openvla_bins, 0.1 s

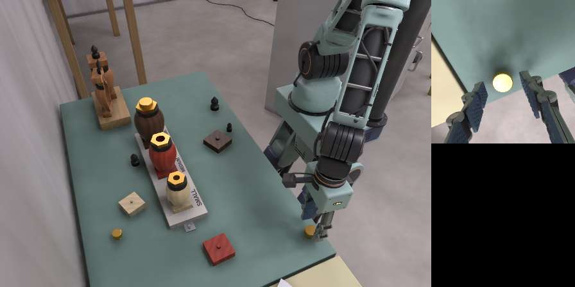R 236 195 821, 1 71 71, -23 -69 69, 52. Base. Camera 1673, 0 -71 -70

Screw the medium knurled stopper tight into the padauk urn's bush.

128 131 131 128 128 128 96 128 128 128
